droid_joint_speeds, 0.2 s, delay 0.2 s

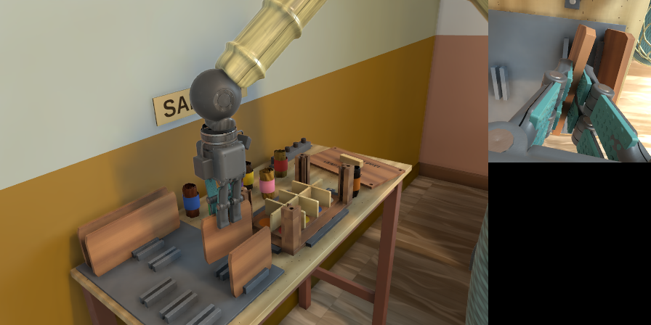R joints 141 2 47 110 -39 -49 -15, 592 127 131, 0 1 -100, -99 14 0, 7. Torso joints 504. Camera 125 539 507, 65 -65 -40, -73 -68 -6

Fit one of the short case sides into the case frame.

[0.18, 0.02, -0.11, 0.02, 0.22, -0.04, 0.46, 0.95, -0.003]
